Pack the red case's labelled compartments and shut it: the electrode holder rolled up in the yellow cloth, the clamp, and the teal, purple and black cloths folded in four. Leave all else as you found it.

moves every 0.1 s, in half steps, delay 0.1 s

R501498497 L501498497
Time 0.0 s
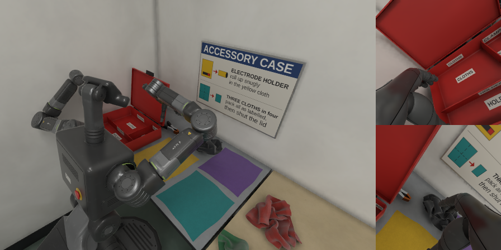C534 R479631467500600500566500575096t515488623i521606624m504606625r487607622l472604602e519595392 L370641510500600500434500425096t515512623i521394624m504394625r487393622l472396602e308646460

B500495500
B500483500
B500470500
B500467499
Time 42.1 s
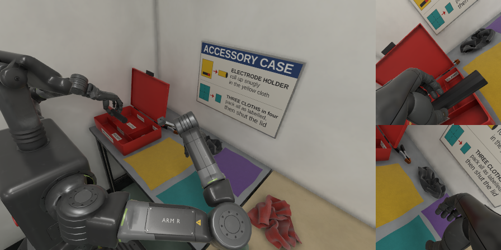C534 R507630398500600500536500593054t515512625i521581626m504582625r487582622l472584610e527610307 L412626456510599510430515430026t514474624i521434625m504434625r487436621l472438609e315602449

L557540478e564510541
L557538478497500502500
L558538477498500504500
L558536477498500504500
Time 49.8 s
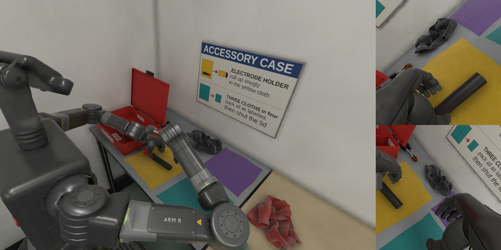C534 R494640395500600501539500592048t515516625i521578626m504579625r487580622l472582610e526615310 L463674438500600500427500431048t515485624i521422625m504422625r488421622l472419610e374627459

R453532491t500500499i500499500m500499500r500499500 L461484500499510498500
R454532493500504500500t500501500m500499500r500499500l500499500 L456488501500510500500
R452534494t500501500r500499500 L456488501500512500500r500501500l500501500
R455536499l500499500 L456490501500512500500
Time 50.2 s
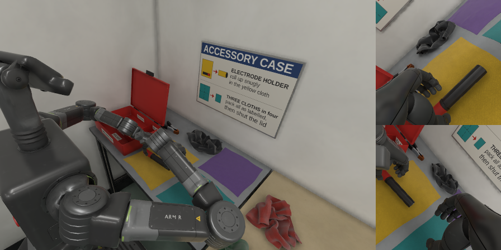C534 R484648394500600501541499591047t515516624i521578626m504578625r487579622l472581610e525620315 L455671438500600500423500437048t515484624i521422625m504422625r488421622l472419610e364624461

R458536504 L456490501500512500500
R461538509500502500500 L455490499500512500500
R463540513e487524536 L455492499498512501500
R465542516 L455494499498512501500i500501500m500501500
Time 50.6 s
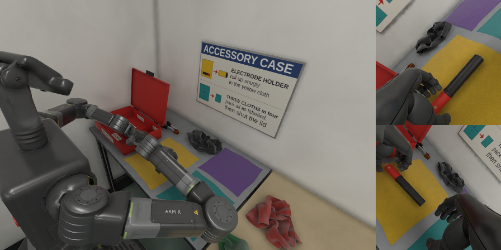C534 R476656395500600500542500591046t515516624i521577626m504578625r487578622l472580610e523626322 L446669438501600500417501444047t515484624i521422625m504422625r488422622l472420610e353622461

R464540517 L456498496500512500500
R464542517 L457504495500512500500
R465540516500502500500 L461508493500512500500
R467538515 L463512492500512500500
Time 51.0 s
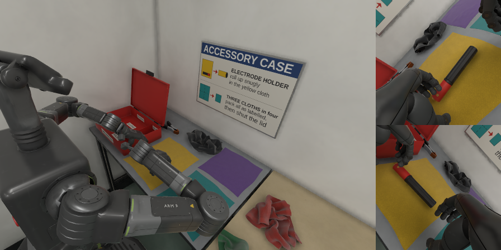C534 R469665399500600500542500591046t515516624i521577626m504578625r487578622l472580610e519632329 L437669438500600500413500451047t515484624i521423625m504423625r488422622l472420610e342620460

R471534513 L466514490500510500500
R476528510 L473512490500508500500
R483520506 L481508492500506500500
R490510503 L491504496500504500500
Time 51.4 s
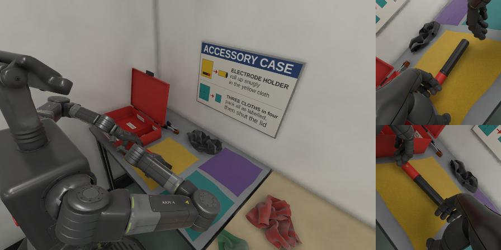C534 R463672402500600500543500590046t515516624i521577626m504578625r487578622l472580610e515637333 L430672436501600500410500457047t515484624i521423625m504423625r488422622l472420610e335619458

hold
hold
hold
hold
hold
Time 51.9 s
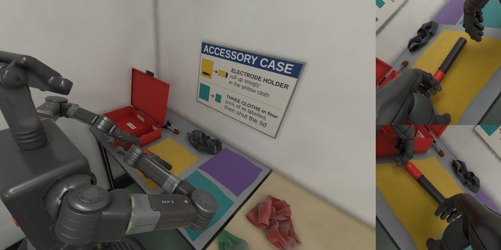C534 R462673403500600500543500590046t515516624i521577626m504578625r487578622l472580610e515637334 L430673436501600500409500458047t515484624i521423625m504423625r488422622l472420610e334619457

L502498496
hold
R501498497
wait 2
R499502498 L502504499
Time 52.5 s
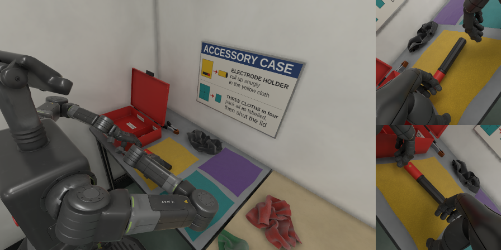C534 R462673402500600500543500590046t515516624i521577626m504578625r487578622l472580610e515637334 L430673436501600500409500458047t515484624i521423625m504423625r488422622l472420610e335619458

R499508498 L502510499
R502518499e501502497 L502516499
R503522501e500504496 L502520499
R503524501e499508494 L503524501
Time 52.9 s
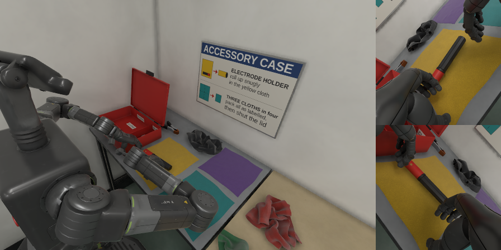C534 R462675403500600500543500590046t515516624i521577626m504578625r487578622l472580610e515638333 L430676436500600500409500458047t515484624i521423625m504423625r488422622l472420610e335620457

R502524499e498510492 L503524501
R503526498e497510490 L503524501501500502500
R502526499 L504522500
R502520499 L503518501
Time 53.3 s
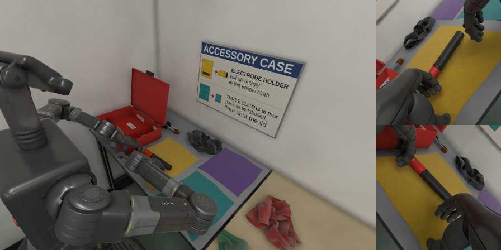C534 R462681403500600500543500590046t515516624i521577626m504578625r487578622l472580610e515640332 L431681437500600500409500459047t515484624i521423625m504423625r488422622l472420610e335623457

R502512499 L502514499
R502504499
hold
hold
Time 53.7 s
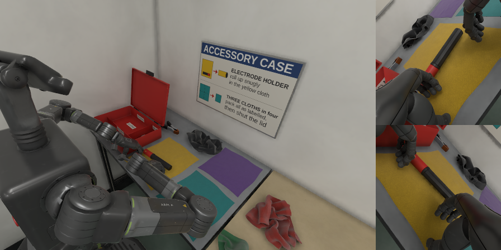C534 R463683403500600500543500590046t515516624i521577626m504578625r487578622l472580610e514641331 L431683437500600500409500459047t515484624i521423625m504423625r488422622l472420610e336624457

R499500498
R499502498 L499500498
R501504497 L499504498
R501504497 L499506498
R501504497 L502504499
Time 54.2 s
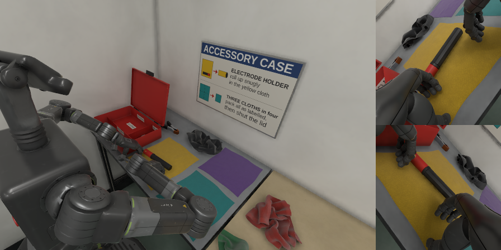C534 R463684403500600500543500590046t515516624i521577626m504578625r487578622l472580610e514642330 L431684437500600500409500459047t515484624i521423625m504423625r488422622l472420610e336625457

R500504500 L502504499
R500504500 L501504497
R499504498 L501504497
R501504497 L501504497
